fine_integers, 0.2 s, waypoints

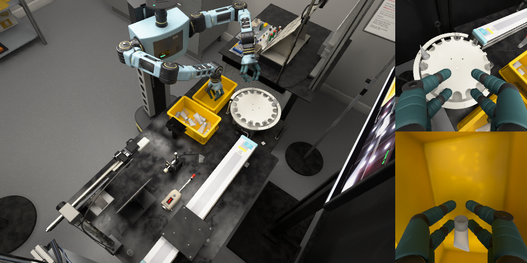R 398 155 817, 15 2 -99, -96 -21 -15, 14, tips 19 -15 131, 19 15 131, -19 17 132, -19 -17 132. L 537 270 1031, 65 -26 -72, -30 -95 8, 30, tips 19 23 131, 19 -23 131, -19 -23 131, -19 24 131. Base. Camera 1145 -636 2110, -39 35 -85, 60 80 5
39776,15497,81679,-23595,18962,-1667,1366,1859,-1519,13091,1857,1467,13080,-1857,1713,13207,-1857,-1727,13174,53739,27042,103100,27271,-3702,10834,3022,1857,2323,13099,1857,-2319,13102,-1857,-2293,13098,-1857,2387,13146,0,0,0

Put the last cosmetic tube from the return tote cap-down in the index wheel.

40021,15322,87035,-23476,18974,-1422,1359,1859,-1483,13107,1857,1503,13091,-1857,1338,13125,-1857,-1199,13070,54628,24457,104467,26853,-1450,9613,3004,1857,2274,13095,1857,-2278,13097,-1857,-2239,13106,-1857,2381,13122,0,-2,0
